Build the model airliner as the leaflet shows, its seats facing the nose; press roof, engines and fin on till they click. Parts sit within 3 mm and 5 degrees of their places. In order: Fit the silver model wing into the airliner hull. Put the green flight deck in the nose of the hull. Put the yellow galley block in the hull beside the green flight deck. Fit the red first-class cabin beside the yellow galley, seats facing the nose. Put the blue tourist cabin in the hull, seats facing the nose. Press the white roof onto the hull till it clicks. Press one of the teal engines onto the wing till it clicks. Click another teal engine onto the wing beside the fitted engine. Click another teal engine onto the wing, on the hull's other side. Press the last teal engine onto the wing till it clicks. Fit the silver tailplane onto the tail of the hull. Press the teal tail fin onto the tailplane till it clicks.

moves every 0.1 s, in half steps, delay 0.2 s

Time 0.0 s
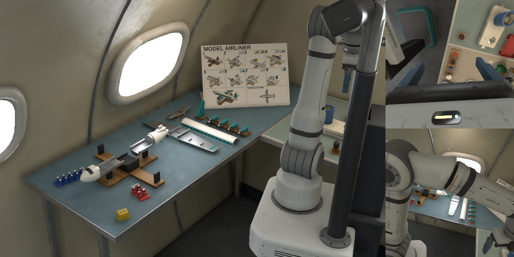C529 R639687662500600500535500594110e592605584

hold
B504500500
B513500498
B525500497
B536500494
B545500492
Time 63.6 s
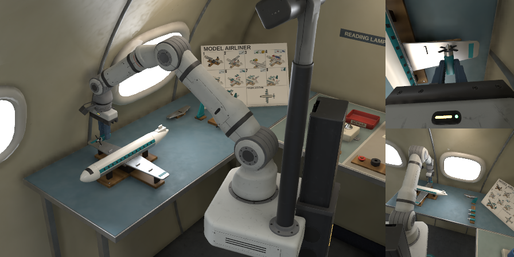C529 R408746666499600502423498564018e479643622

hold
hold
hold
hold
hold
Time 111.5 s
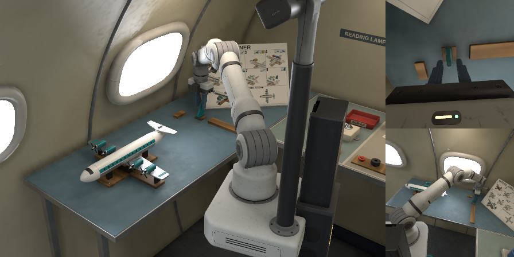C529 R507757753500600500577500436028e527661669

R500532500501500502472
R500518500
hold
hold
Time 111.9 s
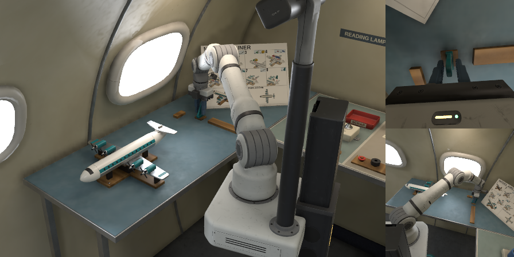C529 R507763753500600500577500436016e527664670

hold
hold
R500498500
R500486500
R499472496
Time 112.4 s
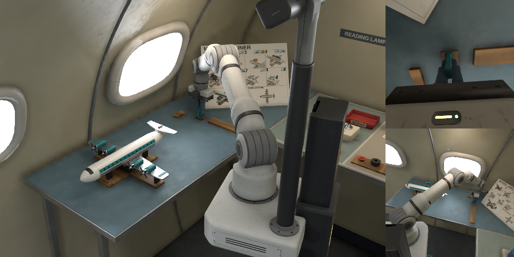C529 R507763753499600500577500436007e527664670

R486460475
R469456448
R453450422
R444446406
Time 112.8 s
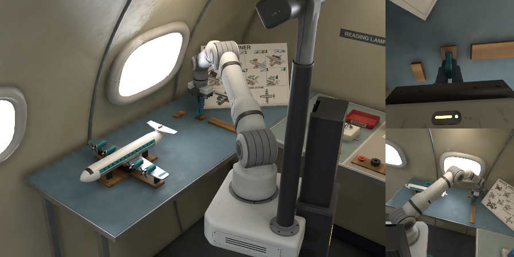C529 R504757748499600500577501436007e526656666

R439448397
R438450395
R438452395
R438454395
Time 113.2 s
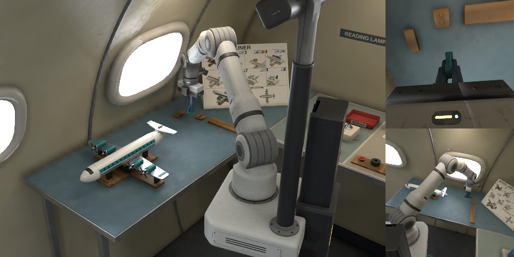C529 R492746729500600501577501436007e521639653

R438456393
R438458393
R435462392
R436466394
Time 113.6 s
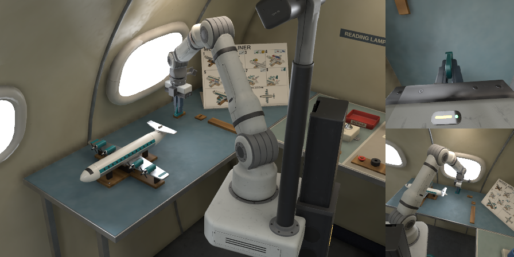C529 R479737708500600501577501436007e517627638

R438476398
R447486409
R464504439
R481516469
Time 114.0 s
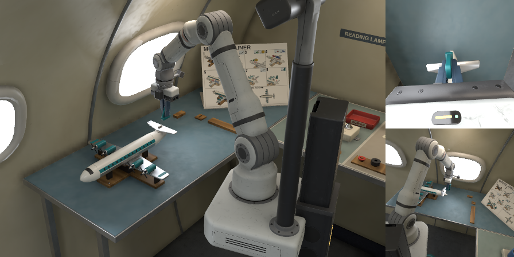C529 R467732687500600501577500436007e514620625

R494516490
hold
hold
hold
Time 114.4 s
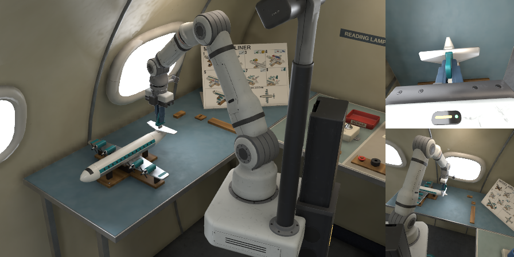C529 R464734683500600500577500436007e513620624

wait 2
R500500500
R500502500
R500504500
R500508500
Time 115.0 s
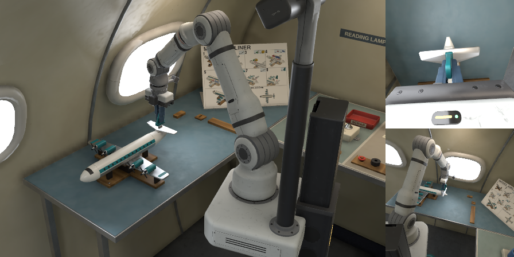C529 R464735683500600500577500436007e513620624

R500510500
R500512500
R502512499
R502512499
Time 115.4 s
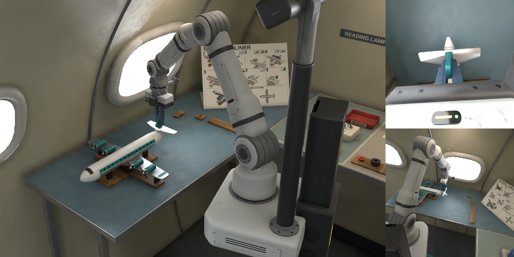C529 R464736683500600500577500436007e512621625

R500512500
R500512500
R500512500
R500518500
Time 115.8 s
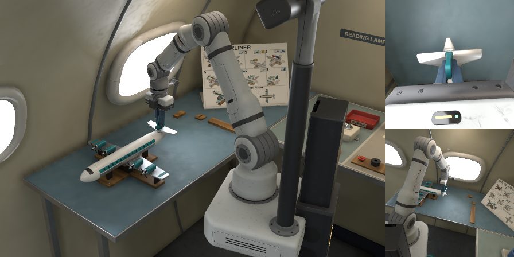C529 R464738683500600500577500436007e511621626

R500522500
R502526499
R502530499
R498502501
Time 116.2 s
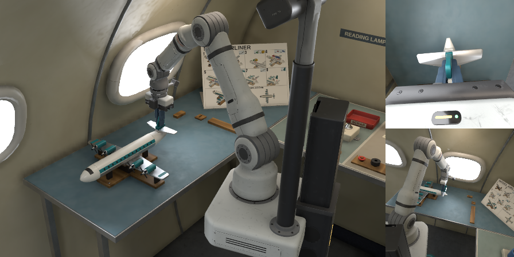C529 R464739683500600500577500436007e511622626

R500502500
hold
hold
hold
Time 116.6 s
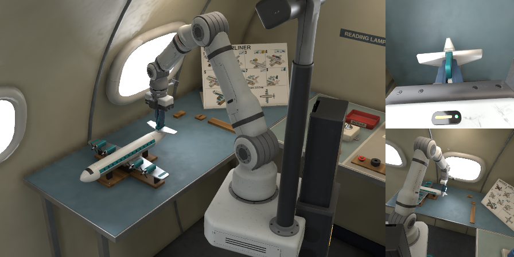C529 R464739683500600500577500436007e511622626

hold
R502500499
R502498499
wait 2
R502498499500500500513
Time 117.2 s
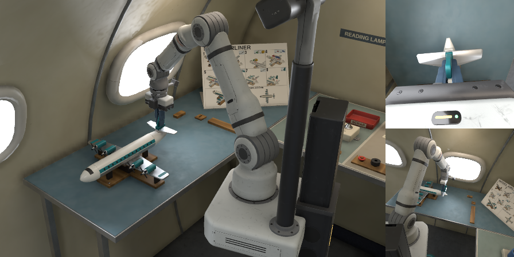C529 R464739683500600500577500436007e511621626

hold
hold
hold
hold
hold
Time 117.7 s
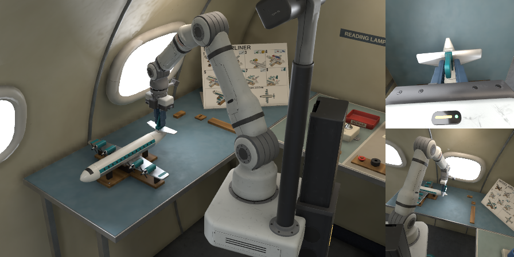C529 R465738683500600500577500436020e511621626

R500492500
R500480500
R500462500
R500448500
R500436500
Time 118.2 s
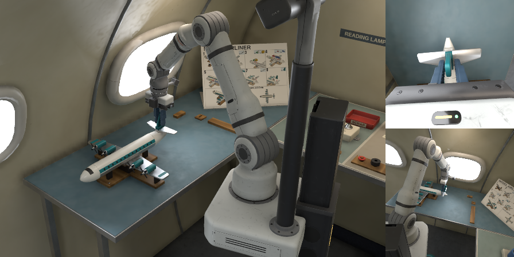C529 R464736683500600500577500436020e513620624

R500434500
R514432488500500500540
R535432470500500500540
R560434450500500500540
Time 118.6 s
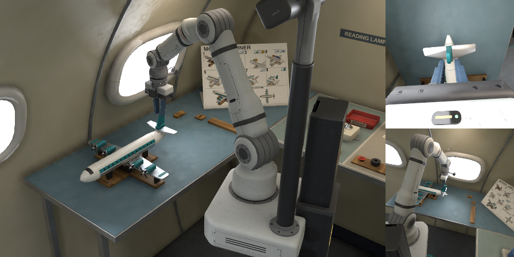C529 R465723683500600500577500436020e517616619

R579440436500500500540
R584450432499500498540
R582458433499500498540
R566468444499500498540
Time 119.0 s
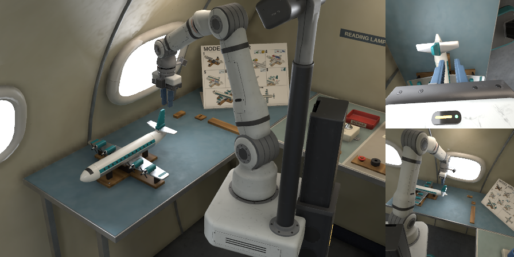C529 R477710673499600500577501436023e530607604

R546480461499500498540
R524490479499500498540
R509498492499500498540
R503500497500500500540
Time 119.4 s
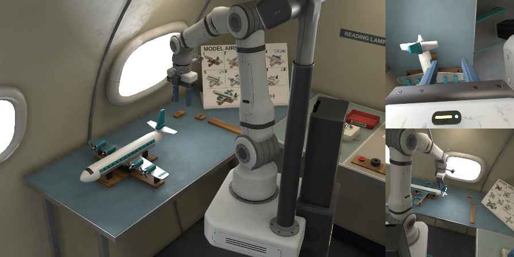C529 R489704663500600500577500436059e538604594

R500500500500500500538
hold
hold
R500500500
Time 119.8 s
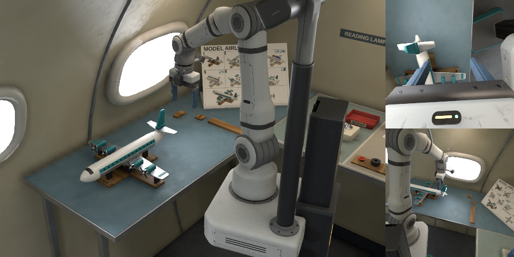C529 R489704662500600500577500436095e539604594

hold
hold
hold
hold
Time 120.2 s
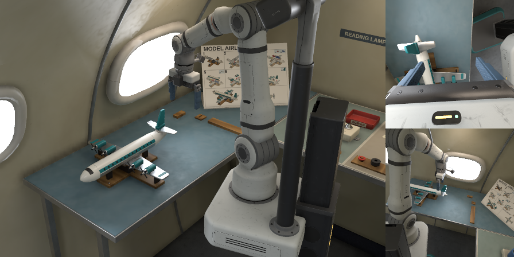C529 R489704662500600500577500436110e539604594

hold
hold
hold
hold
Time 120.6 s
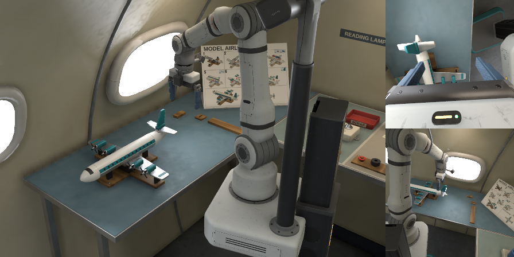C529 R489704662500600500577500436110e539604594

hold
hold
hold
hold
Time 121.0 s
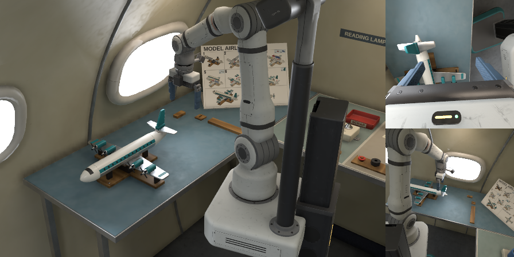C529 R489704662500600500577500436110e539604594

done
